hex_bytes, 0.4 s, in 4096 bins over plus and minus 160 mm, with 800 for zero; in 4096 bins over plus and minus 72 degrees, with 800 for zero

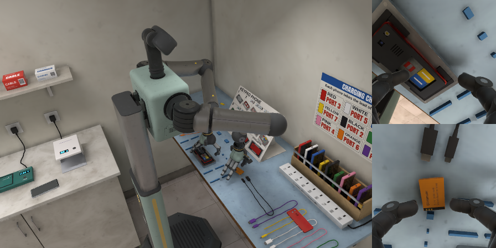R 169 1185 1172, -1 100 0, -79 -1 -61, 38, tips 0 -29 129, 23 103 129, 0 27 131, -23 100 131. L 16 1168 1298, 1 100 1, 94 0 -33, 63, tips 0 41 139, 23 -102 129, 0 -39 140, -23 -102 129. Base. Camera 2066, -6 59 81, 99 10 0

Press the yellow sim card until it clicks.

800800800800800800B2E8008008008008008008008008008008008008688897E580480948E81B800800800800800800800800800800800800800800800
